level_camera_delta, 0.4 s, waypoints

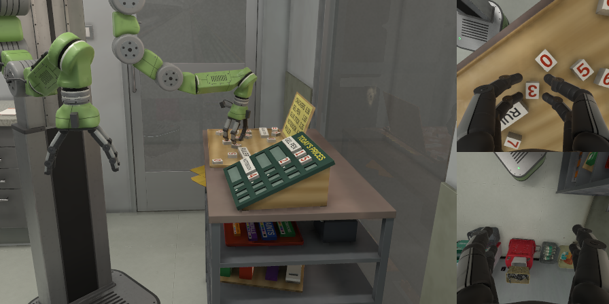R -335 355 949, 0 100 0, 99 0 16, 126, tips 18 -74 147, 18 74 147, -18 74 147, -18 -74 147. L 27 519 1720, -16 98 10, 51 0 86, 34, tips 18 25 147, 18 -25 146, -18 -25 147, -18 25 147. Base. Camera 565, 0 32 95, 100 -1 0

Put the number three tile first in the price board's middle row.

R501500500500500500500 L501520500500500500489t500495500i500505500m500505500r500495500
